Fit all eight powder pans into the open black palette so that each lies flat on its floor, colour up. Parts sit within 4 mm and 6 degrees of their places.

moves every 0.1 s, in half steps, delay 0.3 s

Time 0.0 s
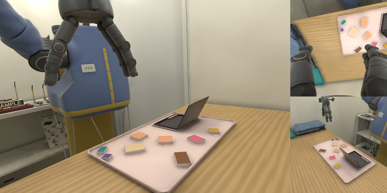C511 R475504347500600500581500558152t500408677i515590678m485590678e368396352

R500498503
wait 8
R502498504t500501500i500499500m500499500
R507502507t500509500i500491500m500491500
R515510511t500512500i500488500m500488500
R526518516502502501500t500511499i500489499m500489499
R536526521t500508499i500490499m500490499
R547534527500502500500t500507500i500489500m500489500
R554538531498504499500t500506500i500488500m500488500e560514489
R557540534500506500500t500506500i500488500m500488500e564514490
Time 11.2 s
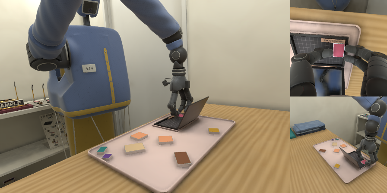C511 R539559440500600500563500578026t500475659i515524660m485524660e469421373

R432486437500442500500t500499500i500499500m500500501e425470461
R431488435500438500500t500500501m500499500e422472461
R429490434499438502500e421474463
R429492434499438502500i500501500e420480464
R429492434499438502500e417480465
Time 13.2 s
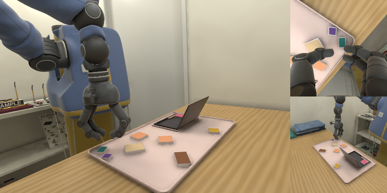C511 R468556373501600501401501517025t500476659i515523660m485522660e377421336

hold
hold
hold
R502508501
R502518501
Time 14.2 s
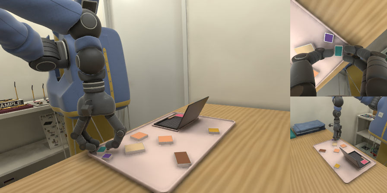C511 R466563371500600500401500511023t500477659i515522660m485522660e379427334

Rt500498499i500501500m500499500
Rt500500498i500499499m500498499
Rt500502498i500498499
Rm500498499
R502496504
R502492504t500502499
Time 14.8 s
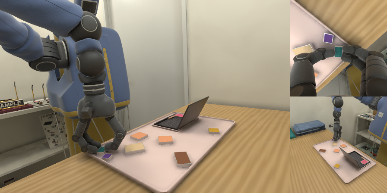C511 R466564371500600500401500511017t500479658i515518659m485518660e379427334

R500486503t500503499m500497499
R500480503i500497499
R504476508500502500500t500504498m500496499
R514476515500504500500t500505498i500496499e510484507
R529474528500508500500m500495498e530480509
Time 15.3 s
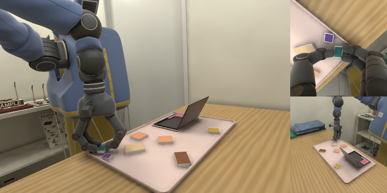C511 R466562371500600500401500511016t500479658i515518660m485518660e378426334

R544474544500512500500t500506497i500496498e550482509
R557478561500516500500e572486510
R567482571500520500500e588484514
R574484575500520500500
R574488575500520500500
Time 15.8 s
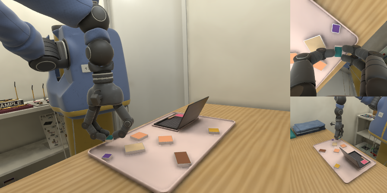C511 R475556380500600500402500520016t500479659i515518660m485518660e390420337

R574490575500520500500
R574492575500520500500e596500524
R574494575501520498500e594500530
R573496577501518498500e590500533
R574496578501518498500
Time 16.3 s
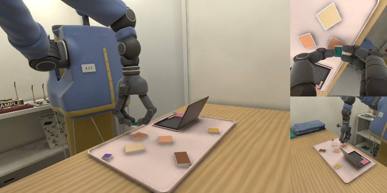C511 R495553400500600499408500538016t500479659i515518660m485518660e418418344

R573500577500518500500
R574502575500520500500
R575504574501520498500e586516542
R570506570501518498500
R561510566501514498500
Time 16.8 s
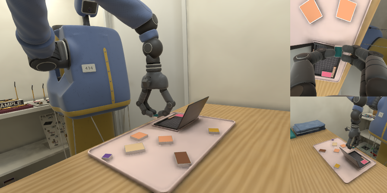C511 R515553420499600500416500554016t500479659i515518660m485518660e444419355

R549514552501512498500
R536518538498510499500
R521516522
R509512511501502498500
R502506504
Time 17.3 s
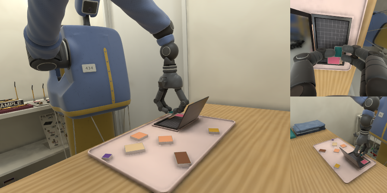C511 R530556434500600500424500565016t500479659i515518660m485518660e460423363

hold
R499498502
hold
hold
R499502502498502499500
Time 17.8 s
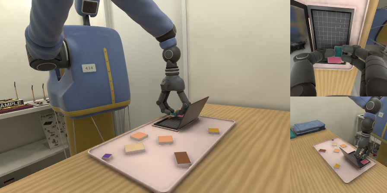C511 R532559436500600501425500566016t500479659i515518660m485518660e464426365

R499506502
R502508501e505502504
R503510502
R500508503
R499508504t500505498i500497499m500496499
R499506504t500502499i500499499m500499499
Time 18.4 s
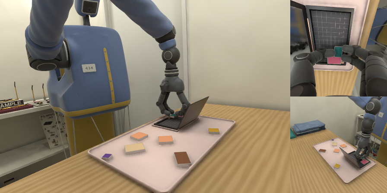C511 R532561436501600500425501567016t500479659i515518660m485518660e465426366

Rt500499500i500501500m500501500
Rt500498500i500503500m500503500
Rt500496499i500504500m500504500
Rt500497500m500504501
Ri500502500
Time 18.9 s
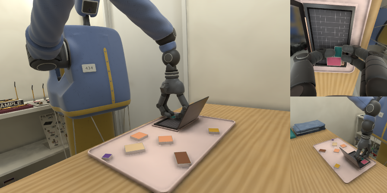C511 R532562436501600500425501567017t500479659i515518660m485518659e465427365

hold
R500490503
R500480503t500497500i500504500m500504500
R502470497499492502500t500494500i500507500m500507500
R506466492499480502500t500495500
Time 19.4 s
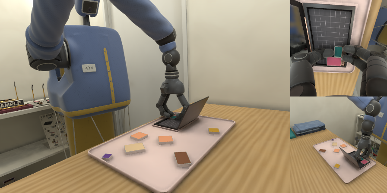C511 R532562436501600500425501567024t500476659i515522660m485522660e466427365

R512462484500466500500
R516456477500456500500
R523448468500446500500e476454510
R530446462500440500500e475450514
R533444457500438500500
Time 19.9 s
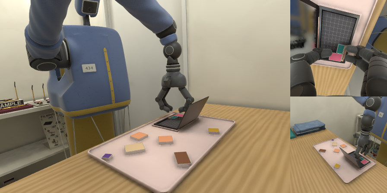C511 R534553433500600500412500548036t500470659i515529660m485528660e461419366

R537444452500436500500
R543450447500436500500
R548456443500438500500
R552464439498438499500e500468527
R554474435500438497500e507474527
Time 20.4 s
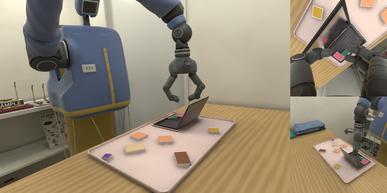C511 R543538420500600500400500491036t500470659i515529660m485529660e456407371

R553494437500438497500
R549516439498436499500
R540540448498436499500
R530560458498438499500
R518574471500442497500
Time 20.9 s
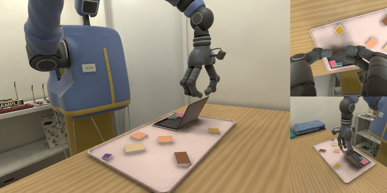C511 R557535403500600500422500438036t500470659i515529660m485529660e459402378

R508576481500446497500
R500566490500456497500
R496554499498466499500
R496536502498478499500e516514504
R498518503498490499500
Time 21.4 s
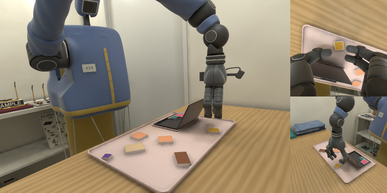C511 R561553394500600500463500407036t500470659i515529660m485529660e466409379

R498504503
R499500502500500500500
hold
hold
R499510504e504518491
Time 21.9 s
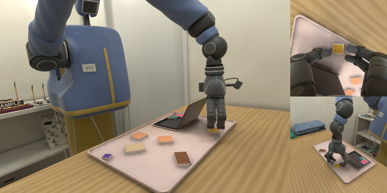C511 R561558394500600500473500404036t500470659i515529660m485529660e468410380

R500518507e506530482
R501522506e506536477
R500518503t500506500i500496500m500495500e505534479
R499512502t500507500i500495500
R499506504i500495500m500495500
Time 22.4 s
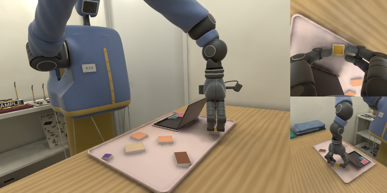C511 R561562395500600500473500404036t500470659i515529660m485529660e469415377

Rt500498500i500495500m500499500
Rt500500499i500499500m500498499
Rt500501498i500498499m500497498
Ri500500499m500498499
Rt500503498i500499499m500497499
R500496503t500503499m500498500
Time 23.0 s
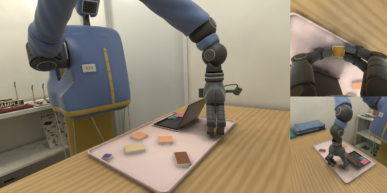C511 R561564395500600500473500404028t500474658i515524660m485524660e469417375

R500492503i500498500
R500486503t500503499
R502480501t500504499m500497499
R502474501500506500500i500497499m500496499
R502466501500516500500t500505498i500496498m500495498
R502450501500528500500
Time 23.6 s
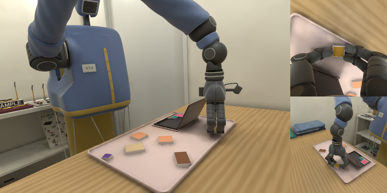C511 R561561395500600500473500404028t500474658i515525660m485524660e469415376

R500434503500538500500i500495498m500494498
R494418508499550502500
R487410518499560502500
R479416526500562500500
R467430535502564501500
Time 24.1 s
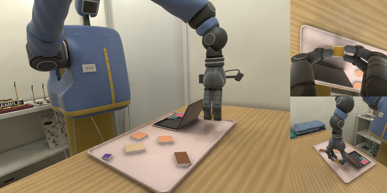C511 R561547395500600500446500416028t500474659i515524660m485524660e463410375

R456454545500564503500e471488486
R446476555500564503500
R441500561500564503500
R437522563500564503500
R437542563500562503500
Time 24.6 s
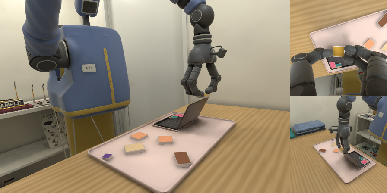C511 R551531405501600500408501461028t500474659i515524660m485524660e453405370

R440552560500562503500e504542471
R444558558500564503500
R448560551499564502500
R456560544500560500500
R463556538502556501500
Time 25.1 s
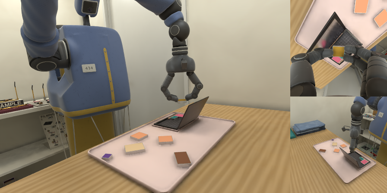C511 R534542421500600500402500520028t500474659i515524660m485524660e452415363

R472548529502546501500e515546486
R482538522500536500500e515534493
R489524515500522500500e510522497
R496514509500512500500
hold
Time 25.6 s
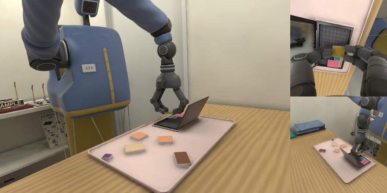C511 R525557429501600500422501562028t500474659i515524660m485524660e457427358

hold
R499498502
hold
R500498503
hold
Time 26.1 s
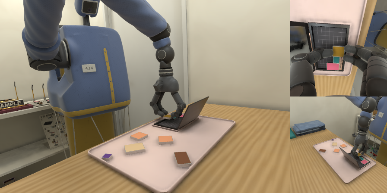C511 R525559430501600500425501566028t500474659i515524660m485524660e457428358

R500500503
R500506503499502502500
R500510503
R500510503
R500508503
R502508504
R502506504t500503499i500498499m500497499
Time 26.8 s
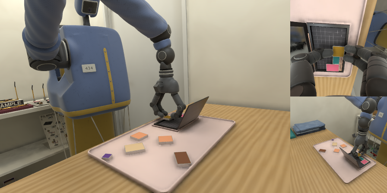C511 R525561430500600500426500567028t500474659i515524660m485524660e458430358

Rt500499500i500499500m500499500
R500500503t500498500i500502500m500502500
Rt500497500i500503500m500503500
Rt500497500i500504500m500505500
hold
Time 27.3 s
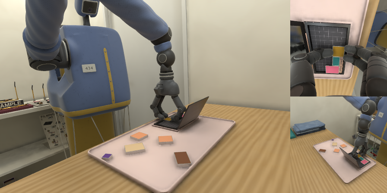C511 R525563431500600500426500567028t500474659i515524660m485524660e459431358

hold
R500490503m500502500
R499480502500502500500t500505500i500496500m500496500
R494472495500510500500i500495500m500495500
R488472486500520500500m500495500
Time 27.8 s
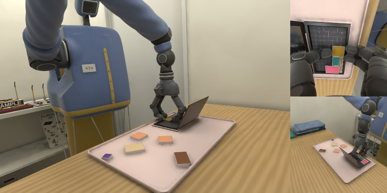C511 R525563431500600500426500567035t500471659i515528660m485528660e459431358

R478476472500534500500t500501499i500499500m500499500
R469482461500548500500t500502498i500499499m500499499e452498471
R463484452500558500500t500498500i500499500m500499500
R460486446499564502500t500500499i500497499m500497499
R456490444500568503500t500500501i500500501m500499500
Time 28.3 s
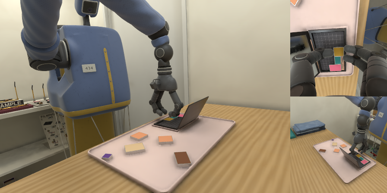C511 R521556426500600500440500580026t500475658i515524660m485524660e450428354

R456492444499568502500t500503500i500499500m500498500e432510461
R458492442499568502500t500501501i500501501m500501501e430508464
R456492444499566502500e429508466
R455494443499566502500m500501500e426512466
R454496440499568502500e425514468
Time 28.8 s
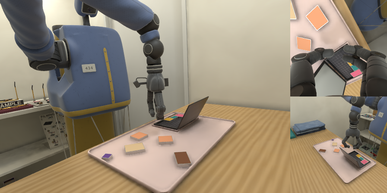C511 R510554411500600500497500600023t500477658i515522660m485522660e432430343

R454496440499568502500e424510472
R454496440499566502500e427478489
R456498441499566502500e427474492
R456498441499568502500e424496485
R454500440500568500500e422516481
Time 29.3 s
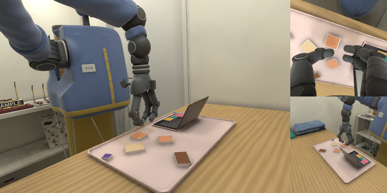C511 R497553394500600500557500582024t500476659i515523660m485523660e412430336

R454500437499568502500
R453500439499566502500
R454504440499566502500
R456506444499564502500e429518489
R459508448499558502500
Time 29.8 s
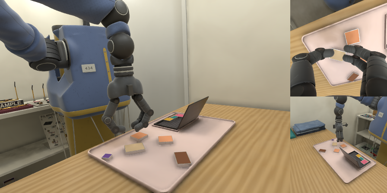C511 R485553377500600500595500532024t500476659i515523660m485523660e391432332

R468512459497546500500
R475516470497536500500
R487514481499522502500
R496510492500510500500
R500506500
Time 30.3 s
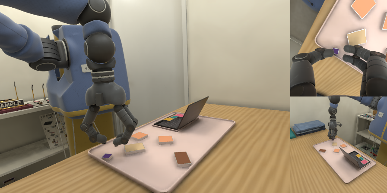C511 R474556363500600500598500481024t500476659i515523660m485523660e377437330

hold
hold
hold
R499508504
R498518506
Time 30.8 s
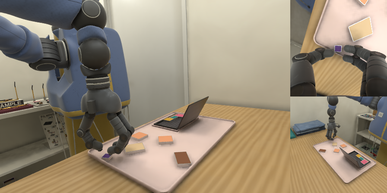C511 R473559361500600500596500473024t500476659i515523660m485523660e375439329

R498520503
R499518502t500504500i500496500m500496500e506508499
R500510503t500505500i500495500m500495500e503504500
R500504503i500495500
Rt500503500i500495500m500495500
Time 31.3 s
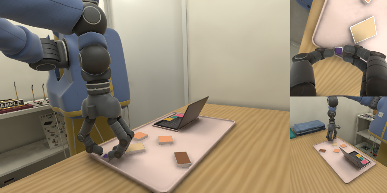C511 R472563361500600500596500474023t500477659i515522660m485522660e376441329

Rt500499499i500499499m500499499
Rt500501498i500497498m500498498
Rt500503498i500496497m500497498
Rt500504498
R500494503t500505498i500495498m500496499
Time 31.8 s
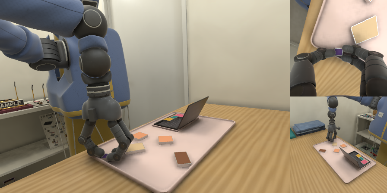C511 R472564361500600500596500474016t500480658i515518660m485518660e376441329

R500490503
R500484503
R500480503m500496498
R506478509499498502500
R514476518499492502500
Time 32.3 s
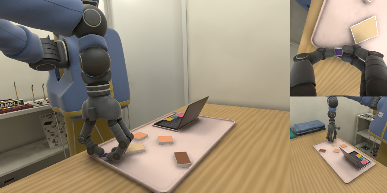C511 R472563361500600500596500474016t500480658i515518660m485518660e376441329

R530474534500484500500
R544474549500478500500
R558478566500470500500e576478510
R569482579500464500500e593476515
R574484583500462500500e599482517
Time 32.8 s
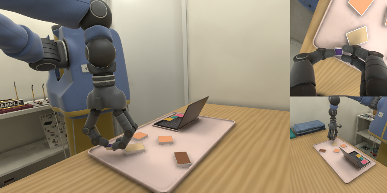C511 R478557367500600500599500484016t500480658i515518660m485518660e384437330

R574488583500464500500e599486520
R573492584501464498500e599488524
R574492585501464498500
R575494584501464498500
R574496583501464498500e598498536
